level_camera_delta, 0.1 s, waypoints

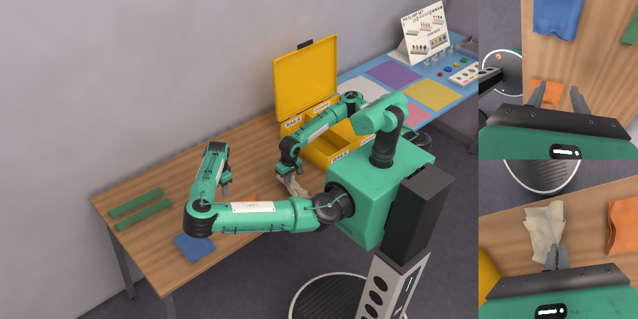R 195 1444 1439, 1 100 1, -82 2 -57, 3. L -94 1325 1279, 0 100 1, -60 -1 80, 50. Base. Camera 1519, -1 67 74, 100 1 0

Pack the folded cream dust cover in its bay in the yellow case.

R505461513499494501497 L499500500 B500500500
